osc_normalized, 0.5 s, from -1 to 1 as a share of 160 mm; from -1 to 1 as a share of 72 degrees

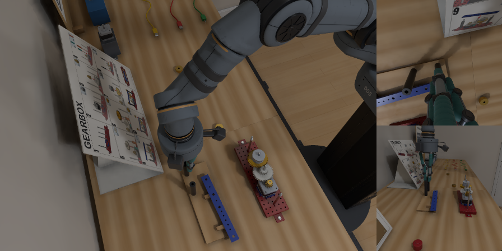R 607 -66 81, 0 0 -100, 51 -86 0, 15. Base. Camera 666 251 868, -12 -48 -87, -95 32 -5

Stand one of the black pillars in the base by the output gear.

[-0.096, 0.003, 0.277, 0.000, 0.000, 0.000, 1.00, 0.000, 0.000, 0.000]
